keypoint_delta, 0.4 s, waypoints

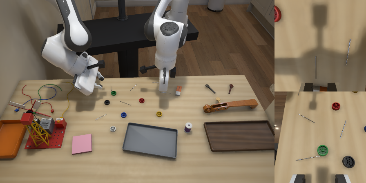R -177 663 642, 69 72 -2, -3 0 -100, 40. L 115 669 652, 0 100 0, 11 0 99, 19. Camera 738, 0 75 66, 100 1 0

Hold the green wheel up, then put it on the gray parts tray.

R546549492499502502499502502 L509556491501500499499500499
